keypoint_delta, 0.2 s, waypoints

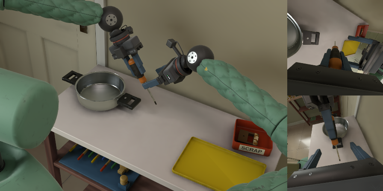R 66 778 1076, -67 65 36, 47 0 88, 93. L 13 772 1105, 49 83 -27, 72 -56 -42, 28. Base. Camera 972, 3 62 78, 100 -4 0

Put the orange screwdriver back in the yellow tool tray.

R504489498499499500498500500 L500504501487509507527479482 B500500500
